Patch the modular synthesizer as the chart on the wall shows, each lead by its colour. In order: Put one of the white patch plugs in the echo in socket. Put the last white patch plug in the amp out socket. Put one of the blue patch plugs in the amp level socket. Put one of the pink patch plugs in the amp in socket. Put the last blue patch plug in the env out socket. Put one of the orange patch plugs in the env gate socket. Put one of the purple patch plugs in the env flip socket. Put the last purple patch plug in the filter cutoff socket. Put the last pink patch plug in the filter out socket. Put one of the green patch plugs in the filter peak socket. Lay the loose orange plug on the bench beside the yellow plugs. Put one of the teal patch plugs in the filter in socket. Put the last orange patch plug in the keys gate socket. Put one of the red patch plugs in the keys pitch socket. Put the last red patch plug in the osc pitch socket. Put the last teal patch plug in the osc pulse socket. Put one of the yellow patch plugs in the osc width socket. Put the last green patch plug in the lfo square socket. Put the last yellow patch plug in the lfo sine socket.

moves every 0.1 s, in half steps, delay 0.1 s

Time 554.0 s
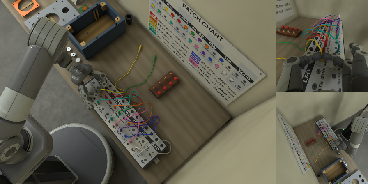C571 R446772348572545447440502420000t500487657i530595677m500509659r470598675e425652351

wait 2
Rt500517489
Rt500514491i500504498m500477484r500502499
Rt500504496i500515491m500491493r500506497
Rt500494500i500524485m500505499r500517490
Rt500492501i500521486m500509500r500516490
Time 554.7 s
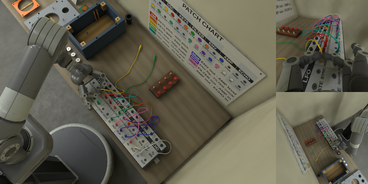C571 R446772348572544447440502420000t500486657i530604672m500510659r470602673e425652351

Rt500492501i500515489m500510501r500516489
Rt500495501i500508493m500506501r500513490
Rt500498501m500502501
hold
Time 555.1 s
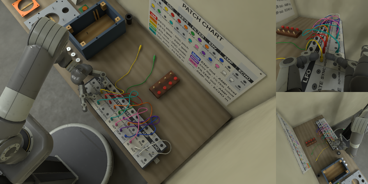C571 R446772348572544447440502420017t500479657i530623658m500519660r470622660e425652351

R491496506t500501500m500499500
R479490513t500501500r500501499
R472474522
R472454526e475468497
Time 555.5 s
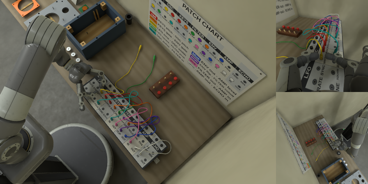C571 R443770350572545447440502420016t500479658i530624657m500519660r470624658e423651352

R490428530e481450480
R513408533500502500500e487434462
R544404545513512506500e509426436
R572412555531522513500e533428411
